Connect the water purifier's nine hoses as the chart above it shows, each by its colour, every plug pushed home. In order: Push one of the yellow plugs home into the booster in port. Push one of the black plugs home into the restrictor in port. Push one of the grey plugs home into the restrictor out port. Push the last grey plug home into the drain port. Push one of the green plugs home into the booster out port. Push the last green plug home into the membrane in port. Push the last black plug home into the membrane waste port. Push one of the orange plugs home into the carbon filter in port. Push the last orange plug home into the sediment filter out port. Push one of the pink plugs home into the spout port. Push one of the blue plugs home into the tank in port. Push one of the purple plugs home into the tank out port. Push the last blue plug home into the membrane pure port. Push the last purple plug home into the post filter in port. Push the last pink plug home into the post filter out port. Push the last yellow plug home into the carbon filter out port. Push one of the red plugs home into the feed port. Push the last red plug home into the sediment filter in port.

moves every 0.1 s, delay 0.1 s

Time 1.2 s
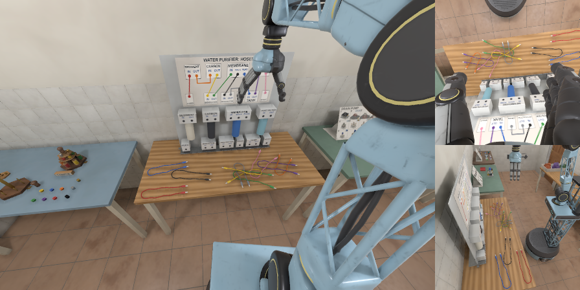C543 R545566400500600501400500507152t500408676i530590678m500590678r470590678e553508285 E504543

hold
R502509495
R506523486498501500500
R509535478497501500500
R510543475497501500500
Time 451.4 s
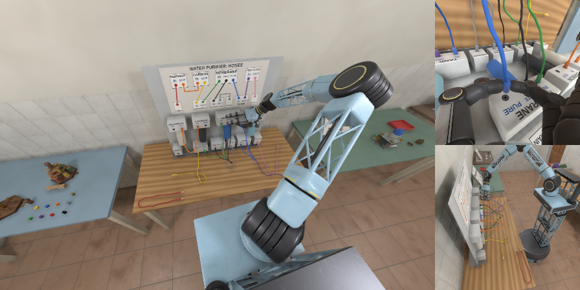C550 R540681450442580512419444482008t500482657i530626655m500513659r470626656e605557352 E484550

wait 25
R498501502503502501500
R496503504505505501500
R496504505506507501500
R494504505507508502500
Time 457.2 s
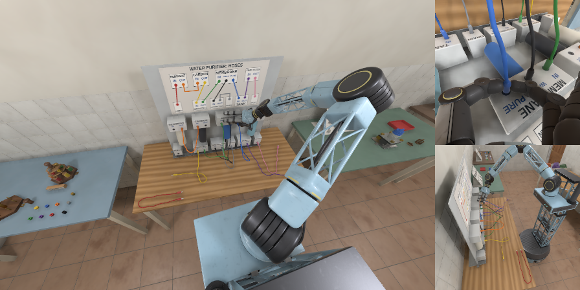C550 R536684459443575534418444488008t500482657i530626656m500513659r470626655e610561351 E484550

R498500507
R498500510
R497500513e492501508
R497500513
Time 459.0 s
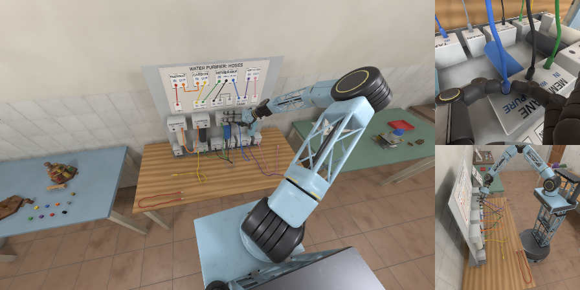C550 R536684460443575534418444488017t500477657i530626656m500517659r470626655e609561352 E484550

Rt500500501r500499501e505504498
Re511509497
Re514512497
Re514511496
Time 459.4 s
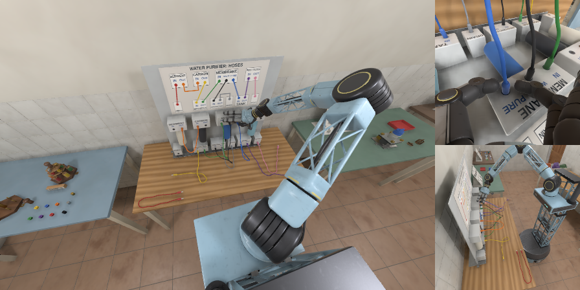C550 R536684460443575534418444488025t500474658i530625656m500522660r470625657e611562352 E484550

Re513512497
Re514513496
Re514513496
Re513514497
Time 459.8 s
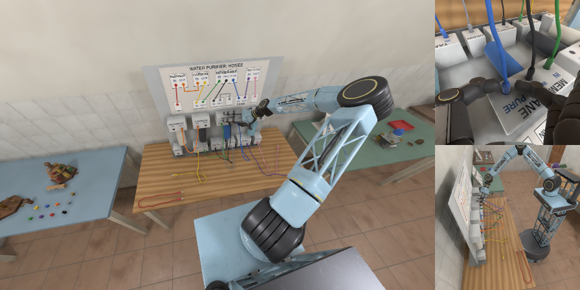C550 R536684460444575534418444488024t500475658i530625657m500522660r470625657e617567350 E484550

Re513514496
R499500500e513515497
Re513516497
Re513517497
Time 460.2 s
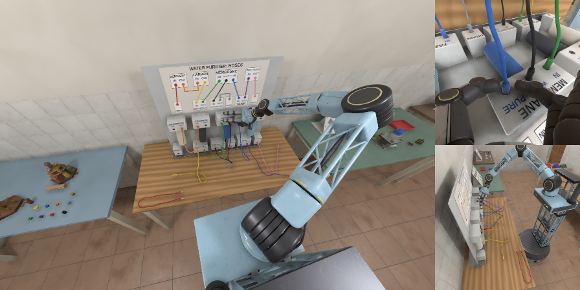C550 R536684460444575534418444488024t500475658i530625657m500522660r470625657e622573349 E484550

Re513518496
Re513518496
Re513520497
Re514522496
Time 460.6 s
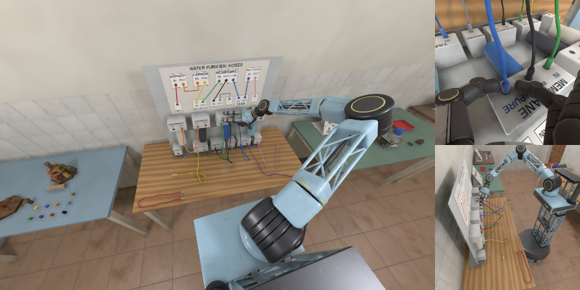C550 R536684460444575534418444488024t500475658i530625657m500522660r470625657e628581347 E484550

Re513523496
Re513524496
R499499500e513526496
Re512527496
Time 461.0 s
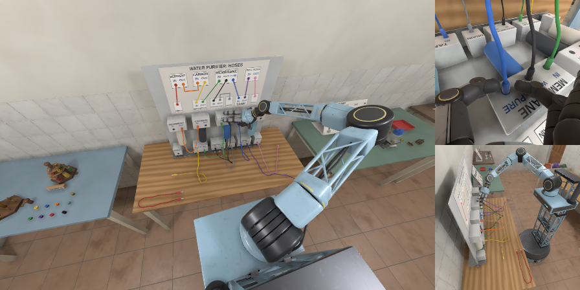C550 R536684460444575534418444488024t500475658i530625657m500522660r470625657e633591346 E484550

Re511529497
Re511530496
R499500500e509533498
Re509536497
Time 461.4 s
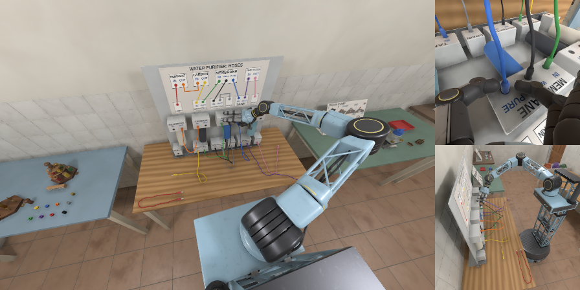C550 R536684460444575534418444488024t500475658i530625657m500522660r470625657e638603344 E484550

Re507537498
Re506536497
R499500501501500500500e504525497
hold
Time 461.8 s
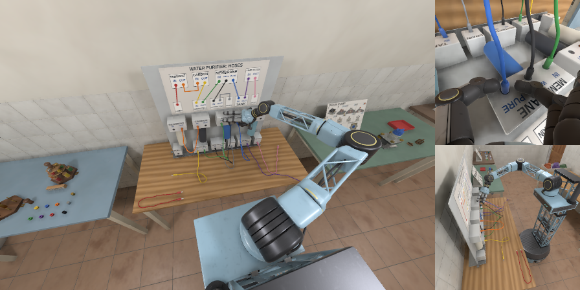C550 R536684459444575534418444488024t500475658i530625657m500522660r470625657e641619343 E484550

hold
hold
hold
R507493491
